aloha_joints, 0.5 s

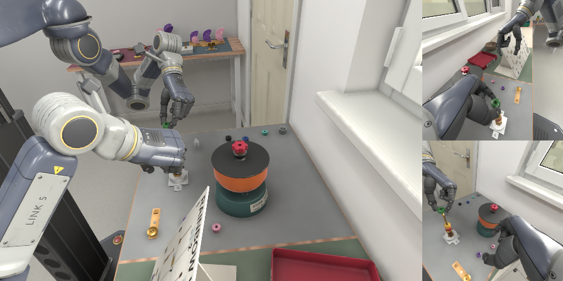R joints 50 50 -59 123 68 -91 30, 386 -79 243, -19 32 -93, 86 50 0, 29, tips 15 16 124, 15 77 125, 7 44 74, -10 40 66, -21 39 59. L joints 68 38 -62 123 80 -97 10, 334 119 217, -32 -38 -87, -77 64 0, 10, tips 15 -28 124, 16 -61 125, 7 -44 63, -10 -43 57, -22 -41 52. Torso joints 549. Base. Camera 562 -464 585, -15 80 -58, 99 13 -8
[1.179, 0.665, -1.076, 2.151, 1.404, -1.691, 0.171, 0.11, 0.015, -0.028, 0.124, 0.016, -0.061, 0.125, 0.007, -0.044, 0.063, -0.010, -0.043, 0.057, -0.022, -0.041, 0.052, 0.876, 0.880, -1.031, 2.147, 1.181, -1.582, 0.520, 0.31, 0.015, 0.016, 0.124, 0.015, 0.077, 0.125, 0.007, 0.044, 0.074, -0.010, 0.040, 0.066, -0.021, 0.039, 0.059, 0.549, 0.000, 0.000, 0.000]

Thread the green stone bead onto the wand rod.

[1.258, 0.566, -1.166, 2.135, 1.319, -1.685, 0.069, 0.00, 0.016, -0.034, 0.122, 0.016, -0.055, 0.123, 0.007, -0.044, 0.064, -0.010, -0.044, 0.056, -0.021, -0.041, 0.052, 0.877, 0.878, -1.032, 2.147, 1.180, -1.581, 0.519, 0.30, 0.015, 0.016, 0.124, 0.015, 0.076, 0.125, 0.007, 0.044, 0.074, -0.010, 0.040, 0.065, -0.021, 0.039, 0.059, 0.549, 0.000, 0.000, 0.000]
